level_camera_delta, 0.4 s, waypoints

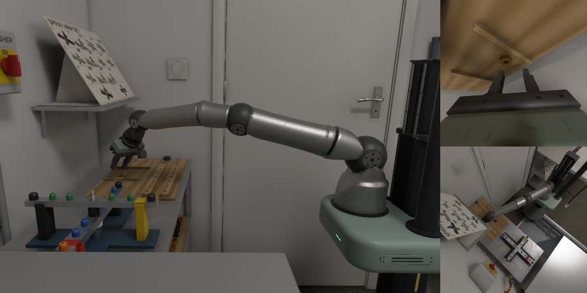R -379 343 1135, -48 82 31, -64 -8 -76, 39. Base. Camera 403, 0 23 97, 100 -1 0

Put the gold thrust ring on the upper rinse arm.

R502503515508495495500 B500500500
